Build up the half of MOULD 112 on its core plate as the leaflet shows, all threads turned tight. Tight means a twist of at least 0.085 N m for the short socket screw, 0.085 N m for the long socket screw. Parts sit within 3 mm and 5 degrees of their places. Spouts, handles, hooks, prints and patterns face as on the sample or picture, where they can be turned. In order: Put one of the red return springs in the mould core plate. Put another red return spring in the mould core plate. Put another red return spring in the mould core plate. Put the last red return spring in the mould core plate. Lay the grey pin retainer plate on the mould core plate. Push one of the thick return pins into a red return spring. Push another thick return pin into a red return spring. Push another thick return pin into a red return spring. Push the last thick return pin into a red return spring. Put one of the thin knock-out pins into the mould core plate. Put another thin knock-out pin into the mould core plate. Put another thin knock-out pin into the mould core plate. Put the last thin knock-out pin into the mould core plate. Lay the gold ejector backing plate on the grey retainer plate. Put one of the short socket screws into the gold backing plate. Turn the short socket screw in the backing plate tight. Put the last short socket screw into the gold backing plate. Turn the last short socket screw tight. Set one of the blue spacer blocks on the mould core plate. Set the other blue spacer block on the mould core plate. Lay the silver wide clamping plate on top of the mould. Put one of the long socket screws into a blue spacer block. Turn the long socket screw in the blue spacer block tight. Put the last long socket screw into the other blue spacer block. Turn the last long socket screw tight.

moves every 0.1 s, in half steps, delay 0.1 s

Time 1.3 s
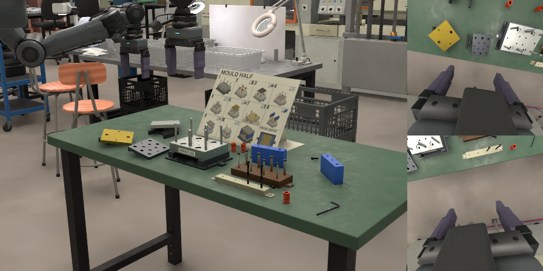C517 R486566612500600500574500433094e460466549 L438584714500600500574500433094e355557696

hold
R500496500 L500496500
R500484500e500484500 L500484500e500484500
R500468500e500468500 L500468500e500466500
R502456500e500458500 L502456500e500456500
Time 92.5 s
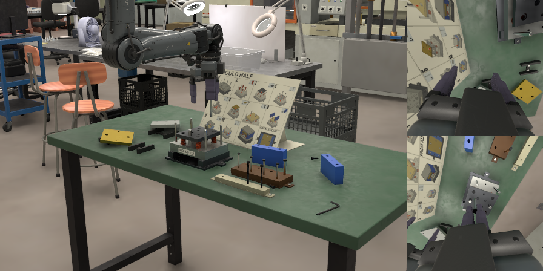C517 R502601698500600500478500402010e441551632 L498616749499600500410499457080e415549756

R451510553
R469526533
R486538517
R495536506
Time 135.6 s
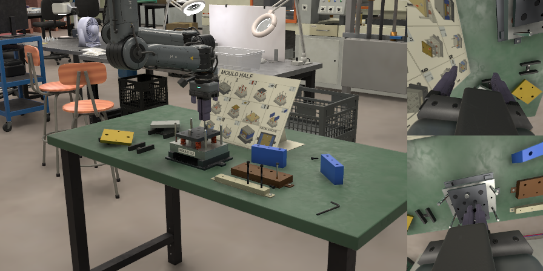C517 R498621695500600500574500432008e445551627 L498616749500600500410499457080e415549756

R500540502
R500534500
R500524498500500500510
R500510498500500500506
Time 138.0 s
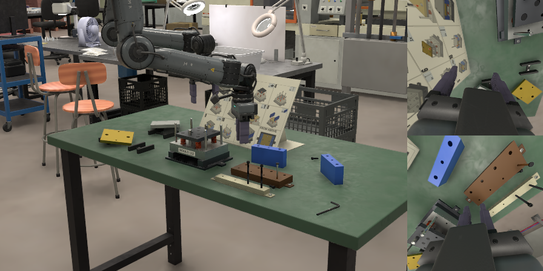C517 R530629657500600500519500402024e451550624 L498616749500600500410500457080e415549756

R568504420500534500500
R566504420498534500500
R561506426498532500500
R555506433500530500500
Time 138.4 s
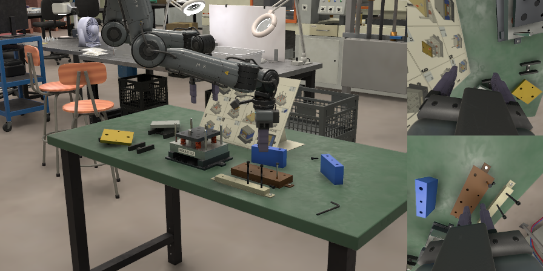C517 R545630639500600500492500400024e460549624 L498616749500600500410500457080e415549756

R539502452500522498500
R525500472498512498500
R509502489498506500500
hold
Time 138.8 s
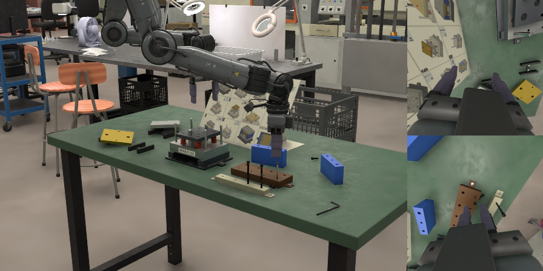C517 R552631630500600500478500402024e468547623 L497616749500600500410499457080e415549756

R500500500
hold
R500500500
hold
R500502500500500500492
R500508500
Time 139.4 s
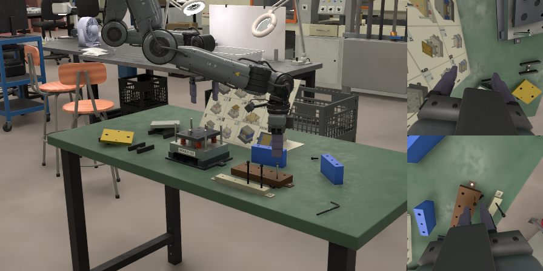C517 R552631630500600500478500403024e469547622 L498616749500600500410499457080e415549756

R500514500
R502522500
R504528500
R502524500
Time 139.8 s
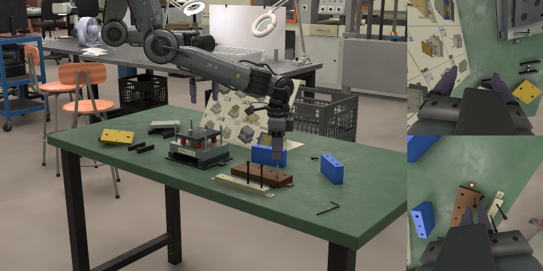C517 R552634630500600500478500403016e470546622 L497616749500600500410499457080e415549756

R500518500
R500510500
hold
hold
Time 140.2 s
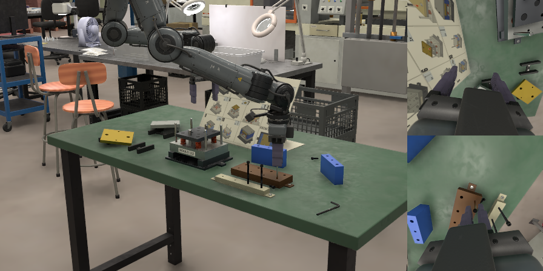C517 R553638630500600500478500403016e472545622 L498616749500600500410499457080e415549756

R500500500500500500484
hold
hold
hold
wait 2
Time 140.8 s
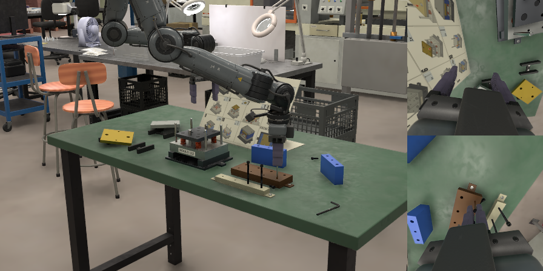C517 R553638630500600500478500403008e472545622 L498616749500600500410499457080e415549756

hold
hold
R500486500e497502494
R500468502500498500500
R498452504502492500500
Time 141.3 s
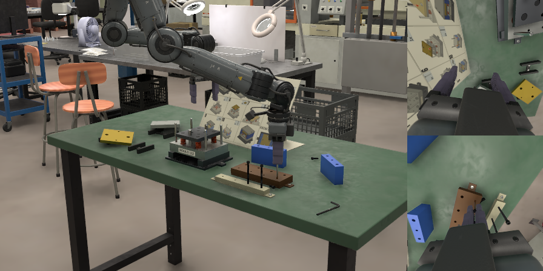C517 R553636630500600499478500402008e472546621 L498616749500600500410499457080e415549756

R489442511502486500500
R471446527500478500500
R449456547498472502500
R433466566500470502500
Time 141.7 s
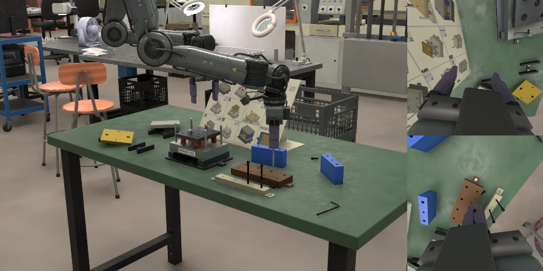C517 R549624634501600500491500400008e465548623 L498616749500600500410499457080e415549756

R425474573500470500500
R422478577500468500500
R422478577500468502500
R422476577500468502500
